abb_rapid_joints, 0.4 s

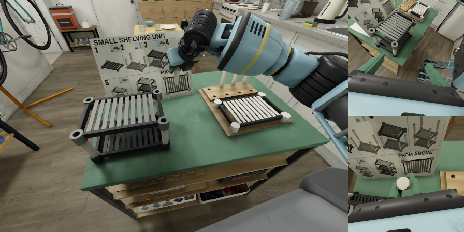R joints 121 36 -77 90 -118 74 45, 696 -178 181, 63 11 -77, 17 -98 0, 21. L joints 72 62 3 124 -63 94 -17, 399 274 269, 22 -72 -66, -96 -29 -1, 110. Torso joints 335. Base. Head -17 46. Camera 214 -24 436, 66 -20 -72, -29 -96 0
T_ROB_R: MoveAbsJ [121.5,36.1,-76.6,89.9,-118.0,73.7,44.5], vmax, fine, tool0;
T_ROB_R: g_MoveTo 20.8;
T_ROB_L: MoveAbsJ [72.4,61.9,3.1,124.0,-63.4,94.0,-16.7], vmax, fine, tool0;
T_ROB_L: g_MoveTo 110.0;
Set_torso [334.5];
Set_base [0.0,0.0,0.0];
Set_head [-17.1,46.1];

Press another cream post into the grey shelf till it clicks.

T_ROB_R: MoveAbsJ [124.3,26.4,-75.6,89.2,-115.6,76.5,44.5], vmax, fine, tool0;
T_ROB_R: g_MoveTo 0.0;
T_ROB_L: MoveAbsJ [72.4,61.9,3.1,123.9,-63.3,94.0,-16.7], vmax, fine, tool0;
Set_base [0.2,0.2,0.0];
